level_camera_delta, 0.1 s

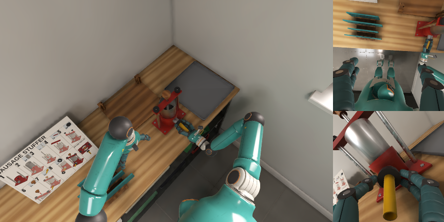R 10 1218 547, -73 -1 68, 54 61 58, 47, tips 0 -32 146, 12 32 147, -12 32 147. L -174 850 270, 0 100 0, 69 0 73, 126, tips 0 75 145, 12 -74 147, -12 -74 147. Base. Camera 2076, -5 88 46, 100 6 0

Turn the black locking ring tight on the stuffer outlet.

R500500500535500467504t500499500i500502500m500503500 L500500500 B500500500
